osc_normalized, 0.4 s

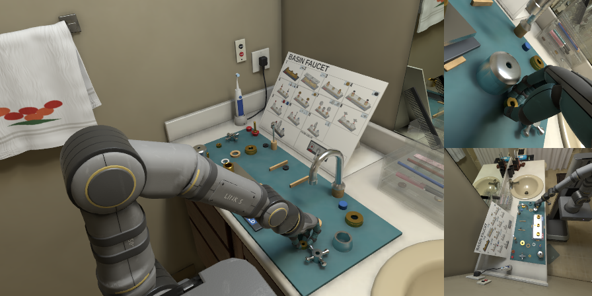R 80 -358 26, 1 0 -100, 4 -100 0, 12, tips 13 28 104, 20 52 106, 5 53 105. Base. Camera -302 -14 630, 77 -35 -54, -47 -87 -11

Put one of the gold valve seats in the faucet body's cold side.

[0.173, 0.014, 0.475, 0.001, -0.003, 0.232, 1.00, 0.000, 0.000, 0.000, 0.000, 0.000, 0.000, 0.000, 0.000, 0.000, 0.000, 0.000, 0.000]
